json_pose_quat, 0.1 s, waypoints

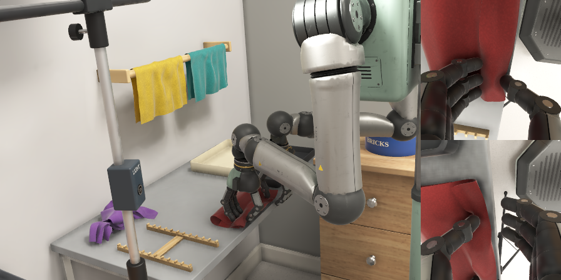R 360 -65 778, 13 1 -99, -99 1 -13, 28, tips 0 -24 145, 23 22 146, 0 22 146, -23 21 146. L 381 93 785, 13 0 -99, -99 -1 -13, 21, tips 0 21 145, 23 -19 146, 0 -18 145, -23 -19 146. Base. Camera -245 1092 1393, 55 -78 -31, -83 -55 -9
{"right": {"position": [0.360, -0.065, 0.778], "rotation": [0.048, -0.703, 0.708, -0.044], "gripper": 0.028, "thumb": [0.000, -0.024, 0.145], "index": [0.023, 0.022, 0.146], "middle": [0.000, 0.022, 0.146], "ring": [-0.023, 0.021, 0.146]}, "left": {"position": [0.381, 0.093, 0.785], "rotation": [0.046, -0.710, 0.701, -0.046], "gripper": 0.021, "thumb": [0.000, 0.021, 0.145], "index": [0.023, -0.019, 0.146], "middle": [0.000, -0.018, 0.145], "ring": [-0.023, -0.019, 0.146]}, "base": [0.000, 0.000, 0.000]}

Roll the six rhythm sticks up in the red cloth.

{"right": {"position": [0.361, -0.066, 0.779], "rotation": [0.054, -0.703, 0.708, -0.047], "gripper": 0.029, "thumb": [0.000, -0.025, 0.145], "middle": [0.000, 0.023, 0.146], "ring": [-0.023, 0.021, 0.147]}, "left": {"position": [0.392, 0.094, 0.783], "rotation": [0.050, -0.711, 0.700, -0.047], "gripper": 0.023, "index": [0.023, -0.020, 0.145], "middle": [0.000, -0.019, 0.146]}, "base": [-0.001, 0.000, 0.000]}
